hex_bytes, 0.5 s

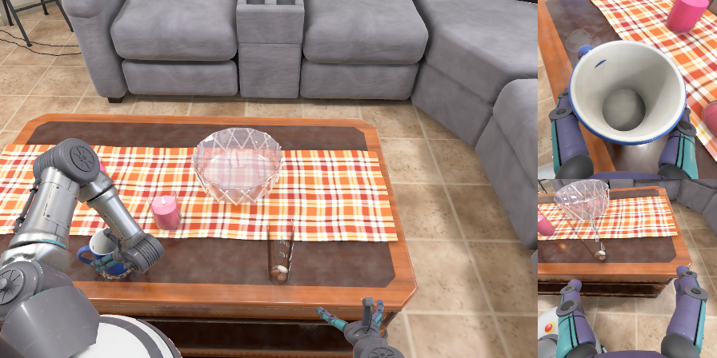R 151 677 322, -6 56 83, 100 0 7, 83, tips 0 -54 94, 8 53 94, -8 53 95. L -357 803 525, -64 62 45, 57 -1 82, 83, tips 0 54 94, 8 -54 94, -8 -54 94. Camera 870, 1 73 69, 100 -1 0

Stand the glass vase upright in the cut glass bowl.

80080080080080080000080080080080080080080080080089D81E7067F580080A000800800800800807805800811804
